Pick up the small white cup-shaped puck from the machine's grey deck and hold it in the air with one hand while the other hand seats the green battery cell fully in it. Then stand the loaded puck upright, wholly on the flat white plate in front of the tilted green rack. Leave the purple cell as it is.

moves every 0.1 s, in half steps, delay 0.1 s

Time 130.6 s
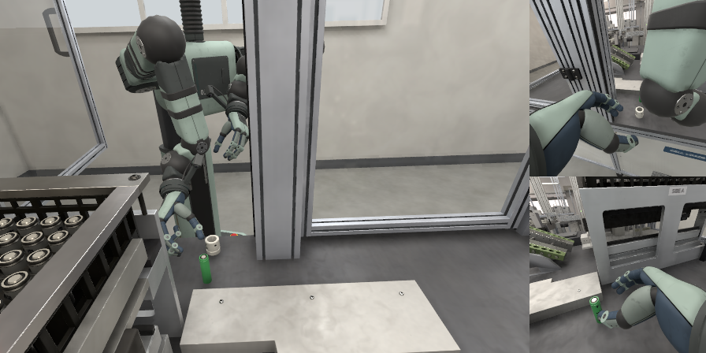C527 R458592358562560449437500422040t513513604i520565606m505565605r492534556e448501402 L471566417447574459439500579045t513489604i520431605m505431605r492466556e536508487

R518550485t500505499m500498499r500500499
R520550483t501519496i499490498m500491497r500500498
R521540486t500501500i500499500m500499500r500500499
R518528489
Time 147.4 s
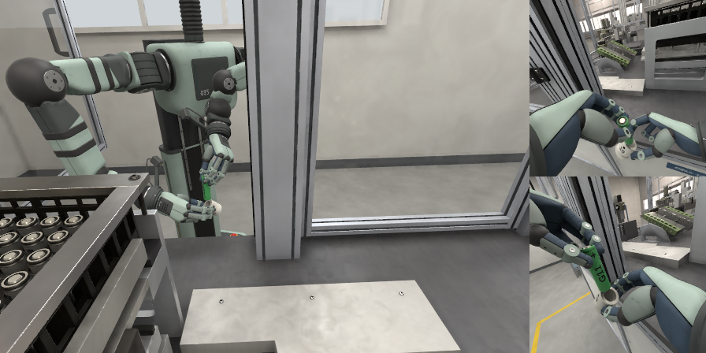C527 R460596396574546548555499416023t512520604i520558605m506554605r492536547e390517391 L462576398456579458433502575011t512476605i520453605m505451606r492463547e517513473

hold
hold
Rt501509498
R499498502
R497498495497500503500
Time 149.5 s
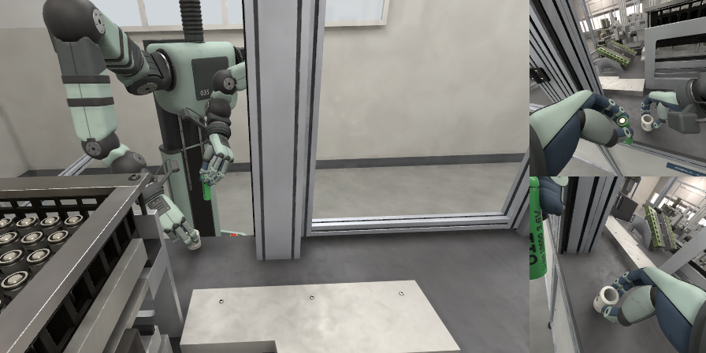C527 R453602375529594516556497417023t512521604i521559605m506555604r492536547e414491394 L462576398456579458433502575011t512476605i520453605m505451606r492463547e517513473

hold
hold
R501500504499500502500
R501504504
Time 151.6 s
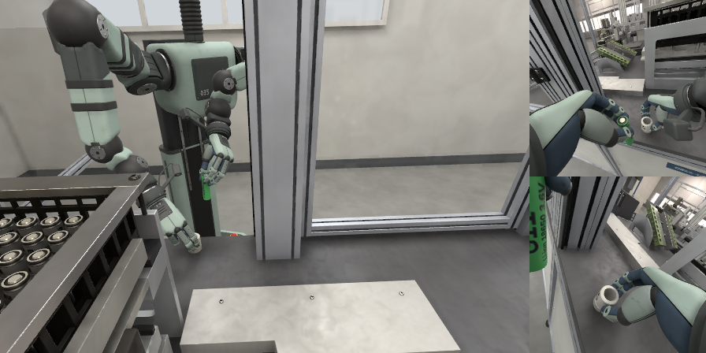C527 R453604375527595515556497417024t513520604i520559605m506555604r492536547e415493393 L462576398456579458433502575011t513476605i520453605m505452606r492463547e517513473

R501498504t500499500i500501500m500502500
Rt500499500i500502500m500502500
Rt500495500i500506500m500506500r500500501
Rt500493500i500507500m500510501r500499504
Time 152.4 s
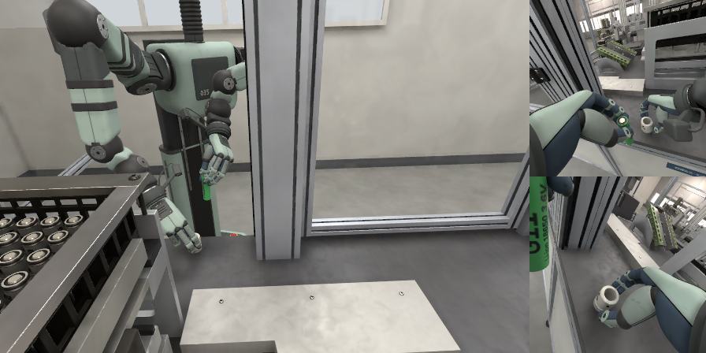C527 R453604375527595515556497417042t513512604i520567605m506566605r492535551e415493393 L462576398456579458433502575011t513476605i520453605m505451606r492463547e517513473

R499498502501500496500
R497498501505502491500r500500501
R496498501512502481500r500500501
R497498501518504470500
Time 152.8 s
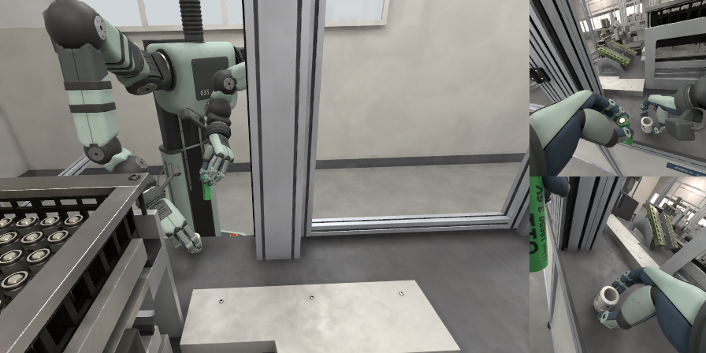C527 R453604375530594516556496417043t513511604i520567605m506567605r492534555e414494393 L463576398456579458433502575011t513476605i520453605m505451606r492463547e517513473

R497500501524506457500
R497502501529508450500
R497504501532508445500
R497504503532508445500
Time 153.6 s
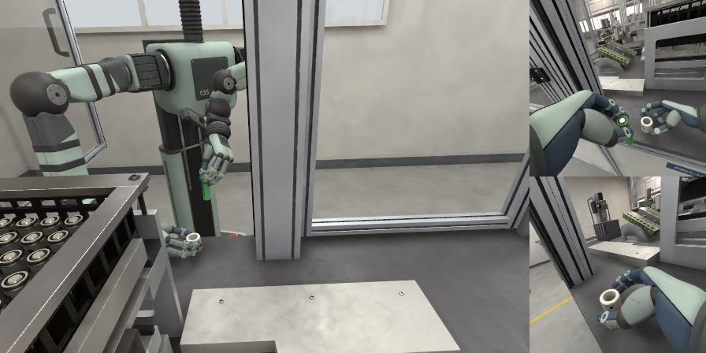C527 R454605376579546540546499411043t513511604i520567605m506567605r492534555e388525391 L462576398456580458433502575011t513476605i520453605m505451606r492463547e518513473

R501502504509502486500e496534507
hold
hold
hold
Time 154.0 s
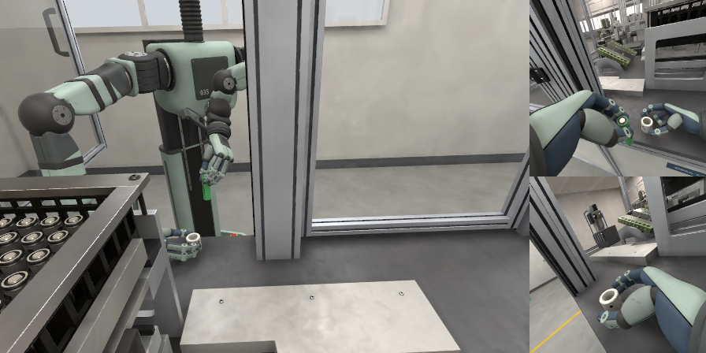C527 R454605376585533542544500410043t513511604i520567605m506567605r492534555e387533393 L462576398456579458433502575011t513476605i520453605m505451606r492463547e518513473

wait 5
Rt500502500i500498500m500498500
Rt500505500i500495500m500495500
hold
Rt500505500i500495500m500495500
Rt500504500i500495500m500495500
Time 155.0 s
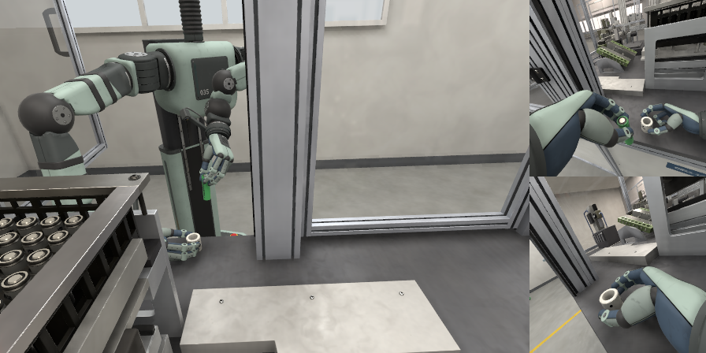C527 R454605376585533541544500410036t513515604i520564605m506563605r492534555e387533393 L462576398456579458433502575011t513476605i520453605m505451606r492463547e517513473

Rt500504500i500495500m500495500
Rt499504500i500495500m500495500
Rt499499500i500495500m500501500
Rt500503499i500499499m499498499
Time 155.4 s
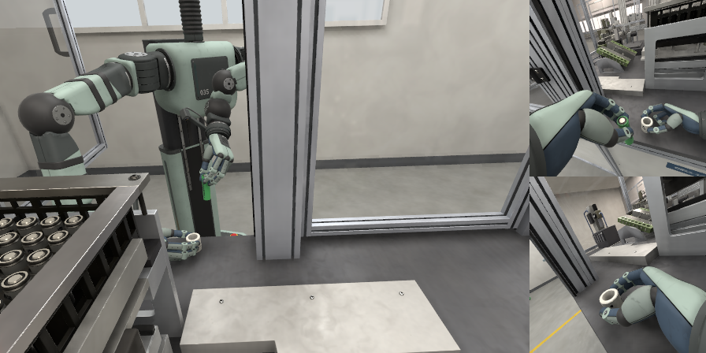C527 R454605376585533541544500410029t513517605i520559605m506559605r492534555e387533393 L462576398456579458433502575011t513476605i520453605m505451606r492463547e517513473

Rt501510498i499497499m499496498r500500498
Rt502516497i499496499m499493498
Ri499495499r500500497
Rt501514497i499493499m500492498
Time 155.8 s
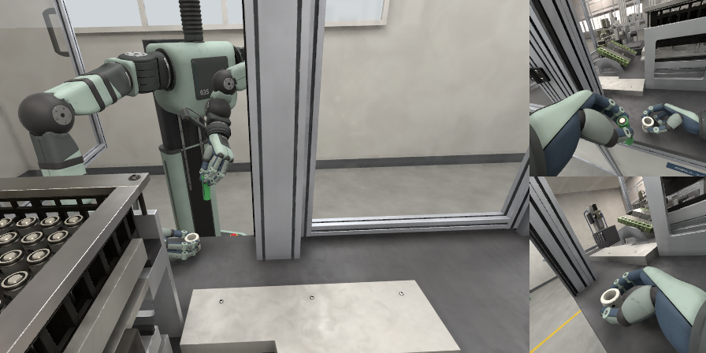C527 R454605376585533541544500410026t513519604i520558605m505558605r492534554e387533393 L462576398456579458433502575011t513476605i520453605m505451606r492463547e517513473

Rt500513497r500500498
Rr500500498
Rr500500498
hold
Rt500509498i500495499m500495499r500500499
Rt500503500i500499500m500498500r500500501
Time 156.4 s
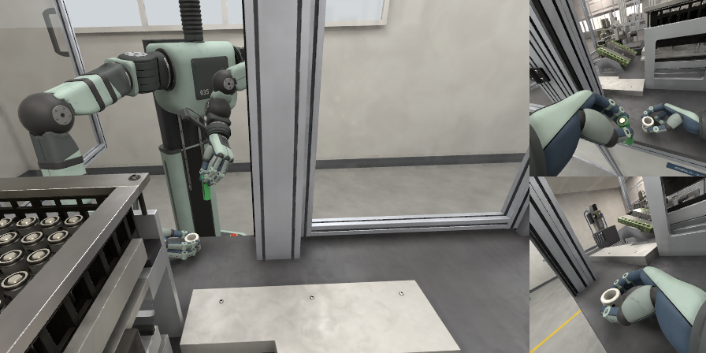C527 R454605376585533541544500410025t513520604i520557605m505558605r492534550e387533393 L462576398456579458433502575011t513476605i520453605m505451606r492463547e517513473

Rt500499500i500501500m500501500
hold
Ri500501500m500501500
Rt500499500i500501500m500501500
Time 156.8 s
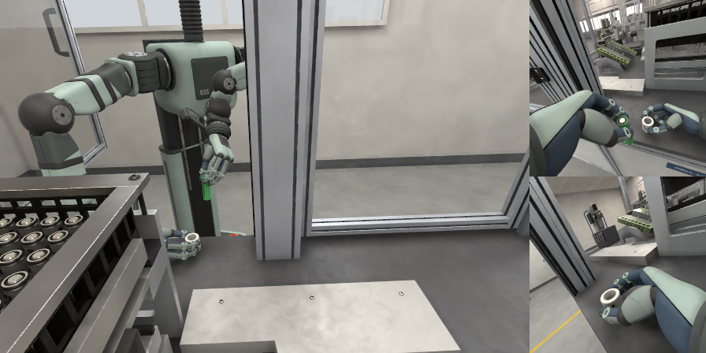C527 R454605376585533541544500410029t513518605i520558606m505559605r492534551e387533393 L462576398456579458433502575011t513476605i520453605m505451606r492463547e517513473

Rt500498500i500503500m500503500
Rt500497500
Rt500498500i500503500
Rt499500500r500500502
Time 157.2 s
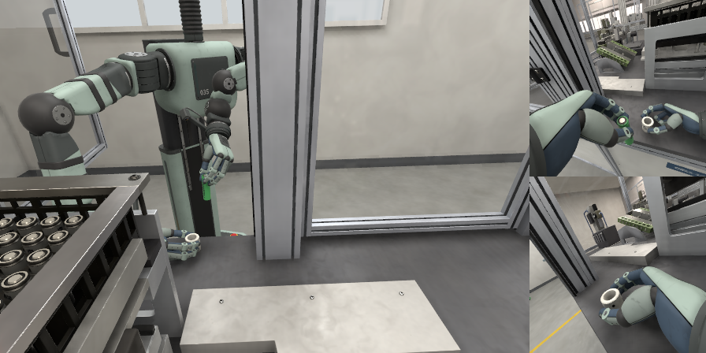C527 R454605376585533541544500410034t513515605i520562606m505562605r492534551e387533393 L462576398456579458433502575011t513476605i520453605m505451606r492463547e517513473

Rt500501500r500500503
R497496501501500498500r500500503
R493496502501502496500r500500502e492510504
Re492510504
R499498504501500498500r500500501
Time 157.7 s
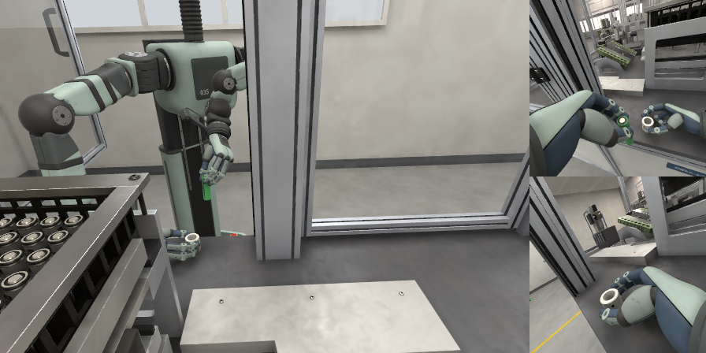C527 R453605376585532541544500410034t513516605i520563606m505563605r492534554e386534393 L462576398456579458433502575011t513476605i520453605m505451606r492463547e517513473

R501498503
hold
Rt500502500i500496500m500498500
R500498500t500505500i500494500m500495500
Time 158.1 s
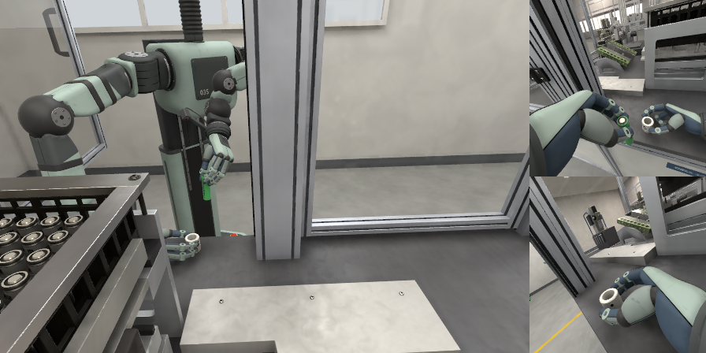C527 R453605376586531541544500410034t513516605i520563606m505563605r492534555e386534393 L462576398456579458433502575011t513476605i520453605m505451606r492463547e517513473

Ri500494500m500495500
Rt499500500i500498500m500495500
Rt500502499i500497499m500499499
Rt500507499i499495499m500498499r500500499
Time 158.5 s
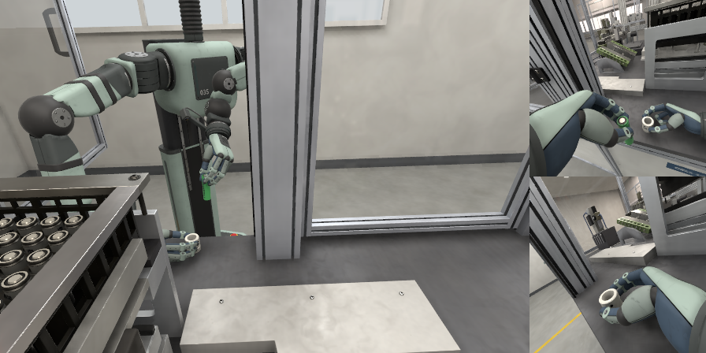C527 R453605375586531541544500410029t513518605i520559606m505559606r492534555e386534393 L462576398456579458433502575011t513476605i520453605m505451606r492463547e517513473

Rt501513497i499494498m500497498r500500497
Rt501514497i499493498m500495498
hold
R499496502m500495499r500500498 L499498502
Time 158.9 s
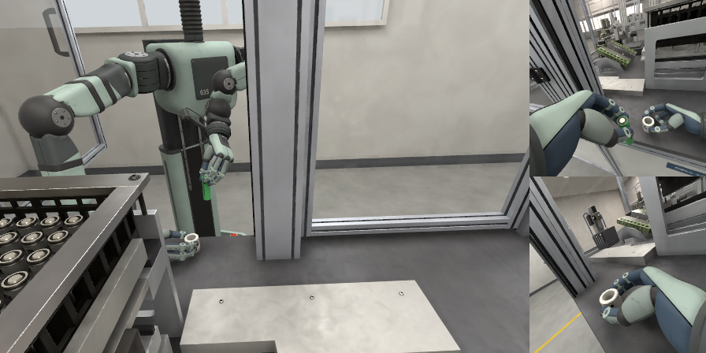C527 R453605375586531541544500410026t513519604i520558605m505558605r492534553e386534393 L462576398456579458433502575011t513476605i520453605m505451606r492463547e517513473

R501492503t501512498r500500498 L497498495500502500500
R501488503r500500498 L495498488501506498500
R503484505 L493498477501510498500
R504480508r500500498 L490496465501512498500
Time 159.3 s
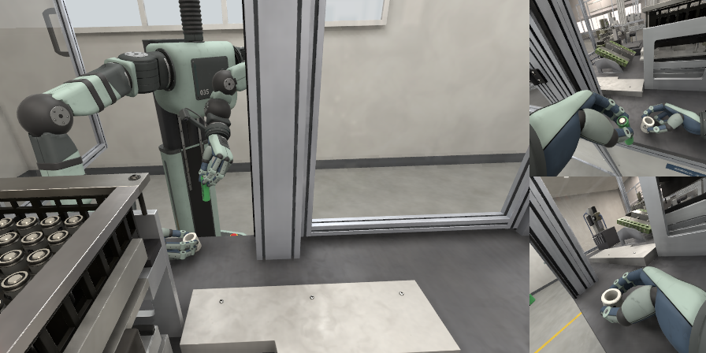C527 R453604375586531541544500410025t513520604i520557605m505558605r492534551e386533393 L462576396456580459435502576011t513476605i520453605m505451606r492463547e517513472

R505476510500496500500 L487496456501514496500
R506476513500494500500t500505499i500497500m500496499r500500498 L484498451501518496500
R508480515500494500500t499503499i500497500m500497499r500501498 L485498455501516496500
R510482516500496500500t499494502i501503502m500501502r500500507 L489496463499514497500t500488497i498506498
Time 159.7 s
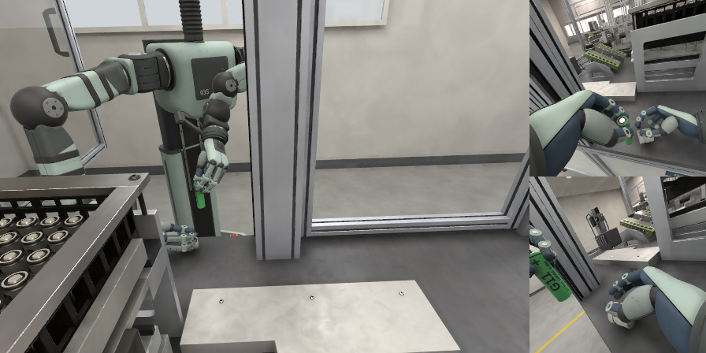C527 R454601376585531543545500411010t514530603i519551604m505554604r492534549e384529393 L460576389454581464441503581011t513476605i520453605m505451606r492463547e513512471

Rt499498502i500501501m500498501 L493496481t500489497
Rt499499502i500498501m500498501 L499496497500502500500i499505498
Rt500503501m500495500 L501496504
Rt500505500i500495500m500496500
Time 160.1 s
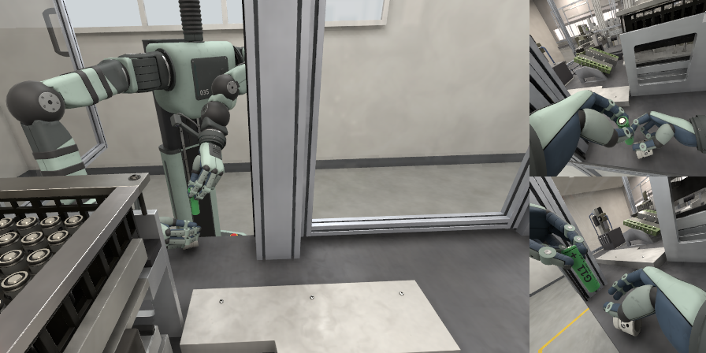C527 R455598378584531545547500412012t513527604i520552605m505552605r492534555e384527393 L458576382452582468448503586011t512476605i519454605m505452606r492463547e510513469

Rt500505500i500495500m500496500
Rt500505500i500495500m500495500
R499496502499500502500t500496500i500504500m500503500 L502498507
R499490502496500505500t500491500i500509500m500508500 L503496518
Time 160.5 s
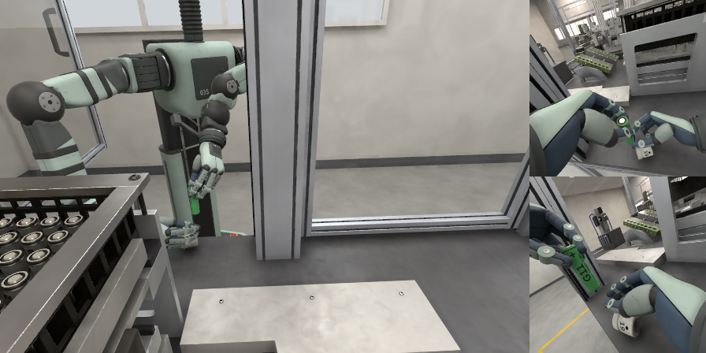C527 R455598378584531545547500412001t513533605i520545606m505547605r492534556e384527393 L458576382452582468448503585011t512476605i520454605m505452606r492463547e510513469

R502482501493496510500t500488500i500513500m500512500 L507494532
R502478501488488517500t500487500i500513500m500512500 L513494550
R502476501483476522500t500488500i500512500m500512500 L520494563
R502474501477464526500t500488500i500512500m500512500 L520492567
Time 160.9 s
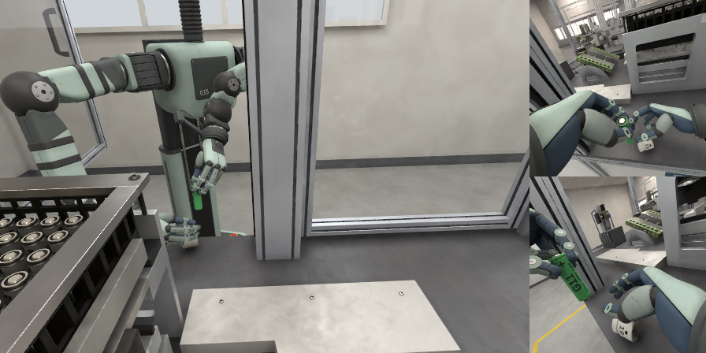C527 R455596378580538546550499413022t513522605i520557605m505557605r492534556e383521393 L459575388452582468448503585011t512476605i520454605m505452606r492463547e514511471

R501476498474456529500 L518492561
R500480500472450529500 L512494546
R501486503470444528500 L507496530
R503488505467442525500 L501496515
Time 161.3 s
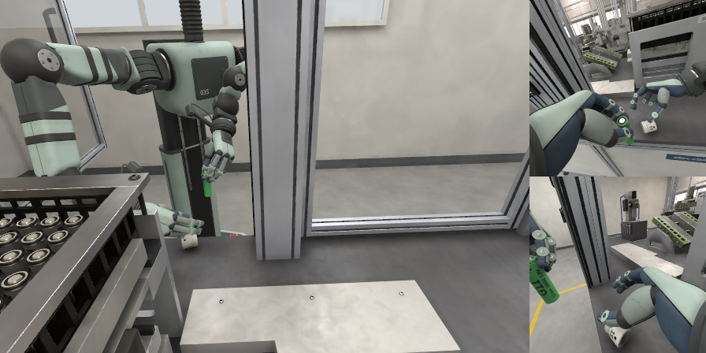C527 R455592378555561557574497432045t513511605i520568605m505568605r492534556e391507391 L463574400452582468448503585011t512476605i520454605m505452606r492463547e522508476

R503488505464442520500 L500498506
R503490505463442516500
R502490507462444513500
R501492509462444509500
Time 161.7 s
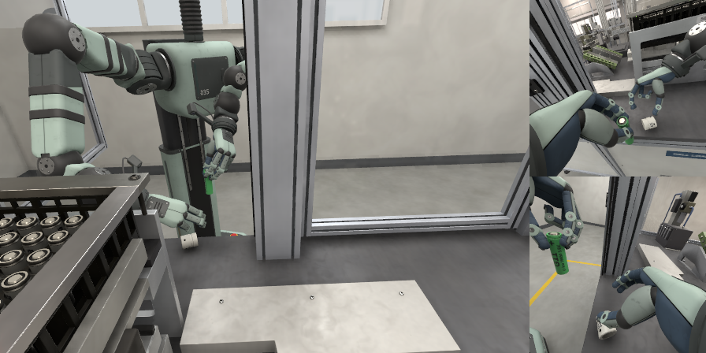C527 R454591378520581555595497469046t513510605i520569605m505569605r492534556e406499391 L463574401452582468448503585011t512476605i520454605m505452606r492463547e523507477

R499492508461442504500
R498494508460442500500
R498496508459442495500
R498498508461442492500
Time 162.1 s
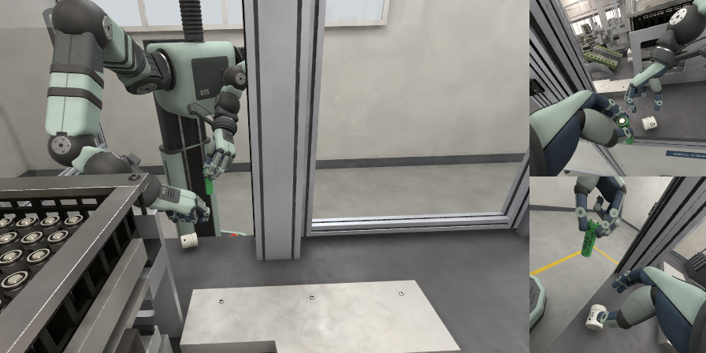C527 R453590378499594533599497511046t513510605i520569605m505569605r492534556e419493394 L463574401452582468448503585011t512476605i520454605m505452606r492463547e523507477

R497500510464442488500
R495500509468442488500
R494500506471440484500
R492502506476436484500
